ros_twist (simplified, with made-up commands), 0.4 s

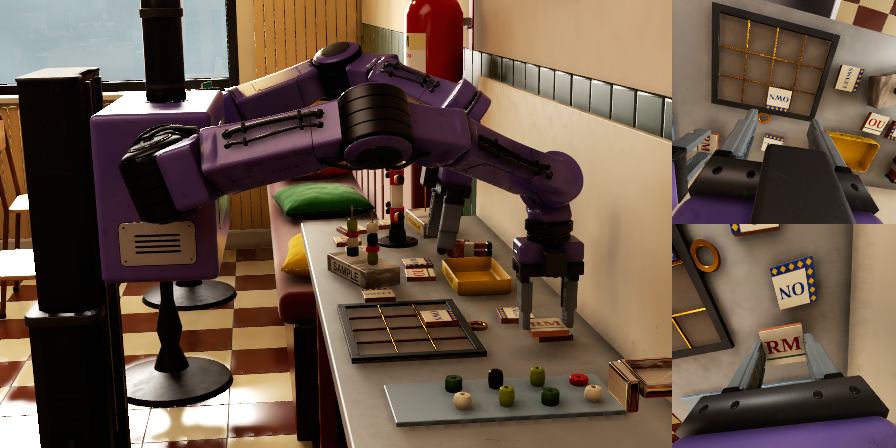R 613 -153 814, 0 0 -100, 100 1 0, 54. L 480 10 908, -16 -1 -99, -5 100 0, 72. Base. Camera 230 -1532 1296, 5 97 -23, 100 -6 -2

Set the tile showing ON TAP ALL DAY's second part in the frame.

right_twist: {linear: {x: -0.086, y: 0.064, z: 0.029}, angular: {x: -0.01, y: 0.02, z: -0.67}}
right_gripper: {position: 0.049}
left_twist: {linear: {x: -0.039, y: 0.242, z: 0.114}, angular: {x: -0.01, y: -0.13, z: 0.11}}
left_gripper: {position: 0.072}
cmd_vel: {linear: {x: 0.000, y: 0.000}, angular: {z: 0.000}}
